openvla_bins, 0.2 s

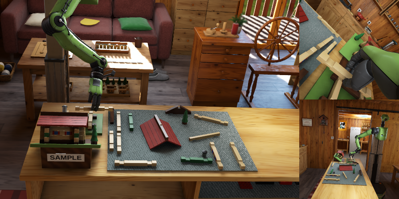R -269 38 1798, -24 93 29, 15 33 -93, 13, tips 15 33 124, 24 61 125, 6 61 125, -10 42 56. Base. Camera 1036, 8 -87 -49

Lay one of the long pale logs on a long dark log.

95 127 144 142 131 129 1 128 128 128 128 128 128 128 128 128 128 128 128 128 128 128
